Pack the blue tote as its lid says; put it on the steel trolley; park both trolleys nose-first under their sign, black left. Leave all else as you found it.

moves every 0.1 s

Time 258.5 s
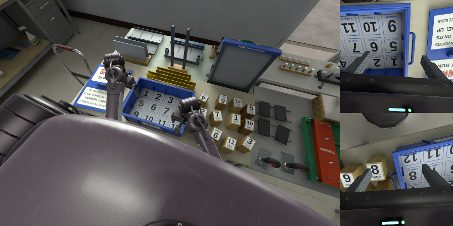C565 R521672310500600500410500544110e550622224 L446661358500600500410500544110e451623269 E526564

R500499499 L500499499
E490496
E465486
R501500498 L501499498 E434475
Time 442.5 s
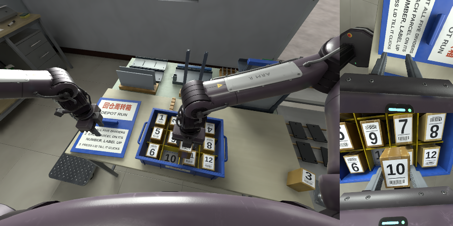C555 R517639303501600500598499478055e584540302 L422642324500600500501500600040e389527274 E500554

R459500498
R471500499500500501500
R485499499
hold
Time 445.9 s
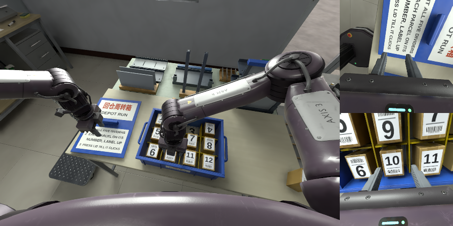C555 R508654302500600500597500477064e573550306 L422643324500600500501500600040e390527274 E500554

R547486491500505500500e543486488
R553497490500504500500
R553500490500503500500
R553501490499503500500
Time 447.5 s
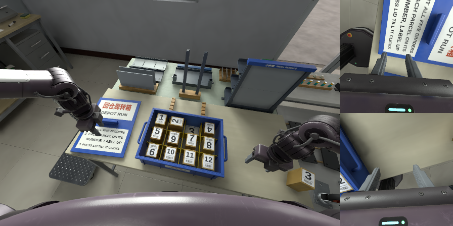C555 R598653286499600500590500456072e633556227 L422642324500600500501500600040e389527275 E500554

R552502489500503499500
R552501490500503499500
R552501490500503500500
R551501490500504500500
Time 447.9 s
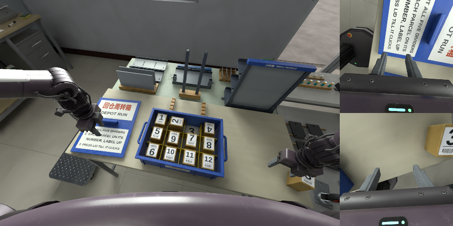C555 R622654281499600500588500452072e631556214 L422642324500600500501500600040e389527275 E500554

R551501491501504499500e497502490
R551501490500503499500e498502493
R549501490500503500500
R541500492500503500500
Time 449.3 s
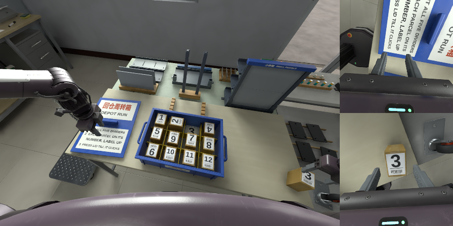C555 R652655276500600500584500446072e630556212 L422642324500600500501500600040e388527275 E500554

hold
hold
R499508499
R498517498
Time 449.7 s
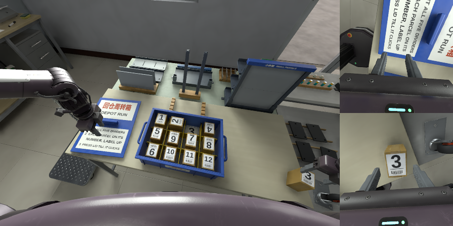C555 R652657276500600500584500446072e630556212 L422642324500600500501500600040e389527275 E500554

R499522498500501500500e501503507
R500523499
R499521500
R499518498
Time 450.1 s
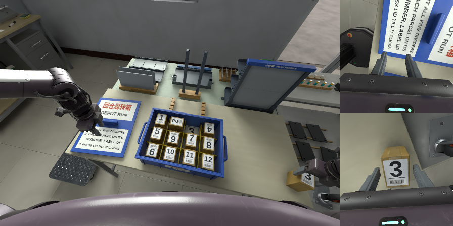C555 R652668275500600500583500445072e631557217 L422642324500600500501500600040e388527275 E500554

R499509499
R499502499
hold
R499499498501500500476
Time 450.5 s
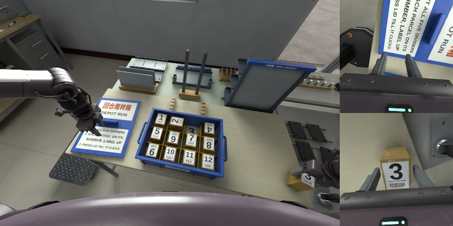C555 R652669275500600500583500445072e632556218 L422642324500600500501500600040e388527275 E500554

hold
hold
hold
hold
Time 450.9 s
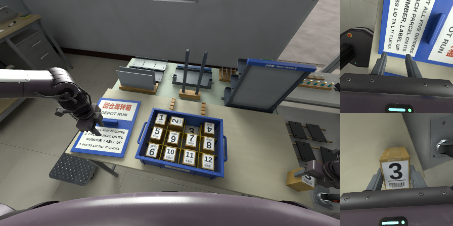C555 R652669275500600501583500445052e632556218 L422642324500600500501500600040e388527275 E500554

hold
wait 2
R498486500
R494474503
R479472510500498500500
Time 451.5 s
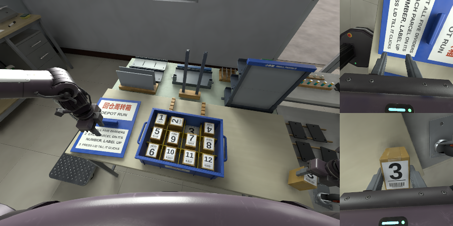C555 R651664276500600501583500445052e631556215 L422642324500600500501500600040e388527275 E500554

R465474518500496500500
R457477523499496500500
R455481525499496500500
R455483525500496500500
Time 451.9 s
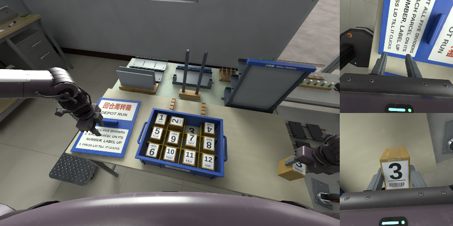C555 R634654286500600500587500450052e632555218 L422642324500600500501500600040e389527275 E500554

R455483524500496500500
R455482524500496500500
R455483524500496501500
R454483525501496501500
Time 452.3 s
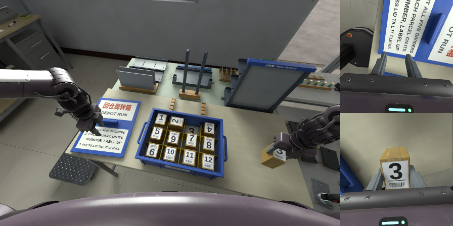C555 R614647297500600500590500456052e633554230 L422642324500600500501500600040e389527275 E500554

R454483524500496500500
R455482525500496500500
R455483525500496500500e492491546
R454486524500496500500e488488548
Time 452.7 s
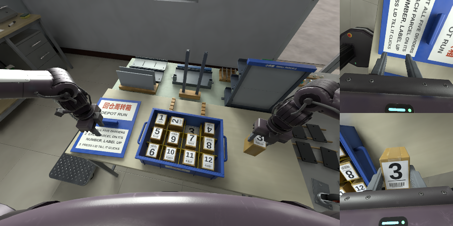C555 R594640309500600500592500461052e632552249 L422643324500600500501500600040e389527275 E500554

R454490525500496500500
R453494525500496500500
R452498525500496501500e475488549
R453500526501496501500e470486547
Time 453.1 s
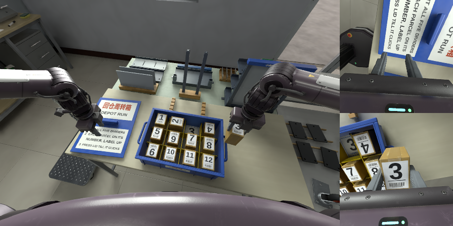C555 R574637320500600500594500467052e623546270 L422642324500600500501500600040e389527274 E500554

R454500526501496500500e464485546
R453501525500496500500e461489543
R453501526500495500500e459495539
R454501525500495500500e459501534
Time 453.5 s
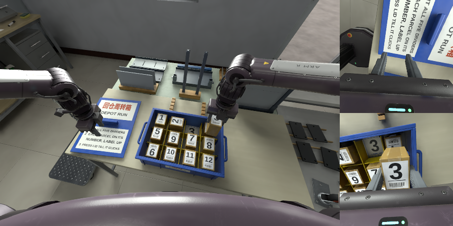C555 R553638332501600499596499473052e607542289 L422642324500600500501500600040e389527274 E500554

R455500524501496501500e458500529
R463500520501497501500e464502522
R473500514501498500500e471504516
R486500507e482502509
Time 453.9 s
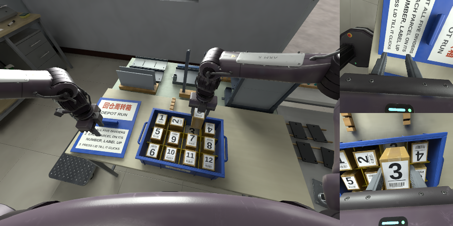C555 R537638341500600500598500478052e592542299 L422642324500600500501500600040e389527274 E500554

hold
hold
hold
hold
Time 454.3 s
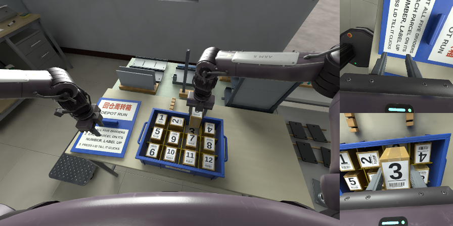C555 R535638342500600500598500478052e590542300 L422642324500600500501500600040e389527274 E500554

R501499499500499500500
R501506498
R501518497
R502531497
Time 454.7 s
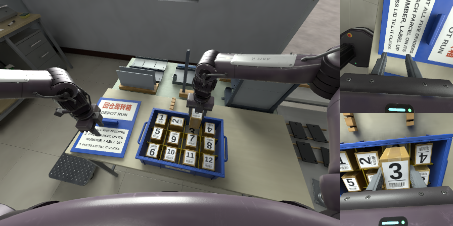C555 R536642342500600500598500479052e590544300 L422642324500600500501500600040e389527274 E500554

R502542498
R501545499500500501500
R500543499
R500533499
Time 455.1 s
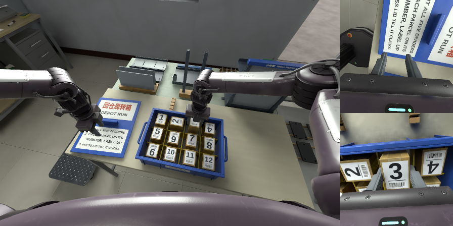C555 R536661342500600500598500479052e587555302 L422642324500600500501500600040e389527274 E500554

R501522498
R501512498500500500510
R501504499500500500509
hold
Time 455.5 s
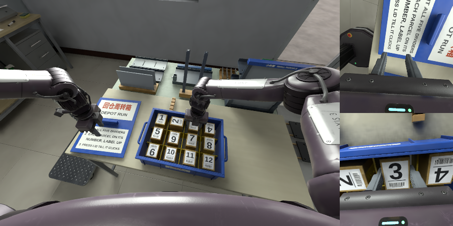C555 R536668342500600500598500479055e585559302 L422642324500600500501500600040e389527274 E500554

hold
hold
hold
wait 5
R502499499
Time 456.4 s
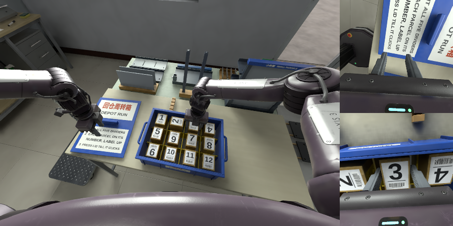C555 R536668342500600500598500479061e585559302 L422642324500600500501500600040e389527274 E500554

hold
hold
hold
R501488498 L499501502
R502475498e503485501 L498504507500501500500
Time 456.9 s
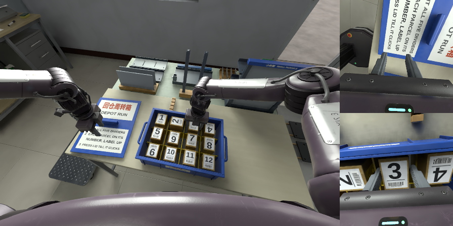C555 R536666342500600500598500479061e586557302 L422643324500600500501500600040e389527274 E500554

R503462498 L497507513
R508456494500500501463 L495510518500502500500
R520464486501500504500 L494512521
R533479479501500506500 L494513523501502500500
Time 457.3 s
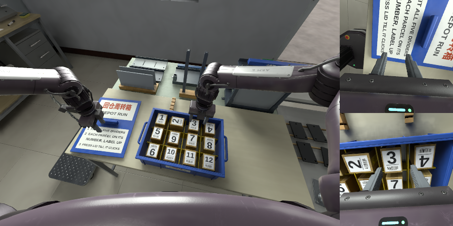C555 R541649339497600501598503479061e596548297 L419647332500600499503501600040e394529280 E500554

R540493474501499508500 L494513523501503500500
R542501472501500508500 L493513523500503500500
R543503471501500508500e543502456 L492514523500502500500e527503525
R541503472502500508500 L492513521501502500500e534495526
